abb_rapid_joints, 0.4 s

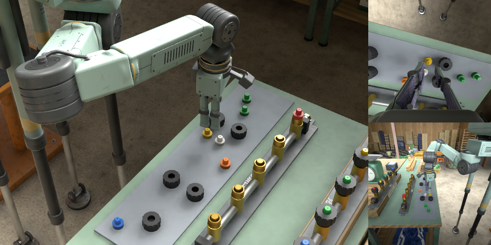R joints 63 107 -79 142 -71 83 66, 509 58 67, 0 1 -100, -25 97 0, 24. Torso joints 614. Camera 985 -719 916, -42 59 -69, 82 58 0
MoveAbsJ [63.1,106.7,-78.8,142.4,-71.2,83.1,65.6], vmax, fine, tool0;
g_MoveTo 24.5;
Set_torso [613.7];

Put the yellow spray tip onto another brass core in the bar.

MoveAbsJ [64.5,107.7,-80.6,144.5,-72.2,80.9,75.2], vmax, fine, tool0;
